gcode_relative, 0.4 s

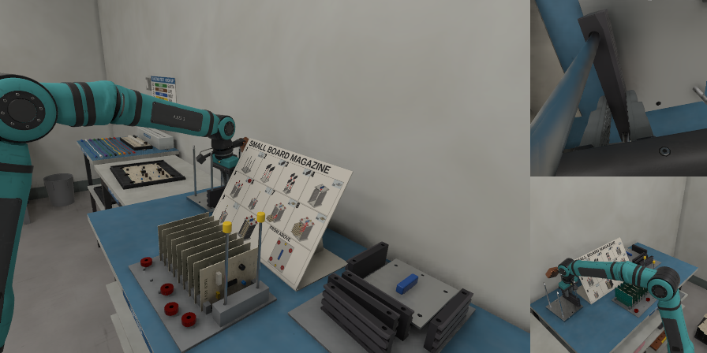R 817 48 73, 17 -2 -99, 12 99 0, 20. Base. Camera 120 -718 463, 72 61 -32, 66 -75 4

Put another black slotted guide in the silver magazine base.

G91 G1 X0.1 Y-0.3 Z2.7 A0.0 B0.0 C0.0 S30.5
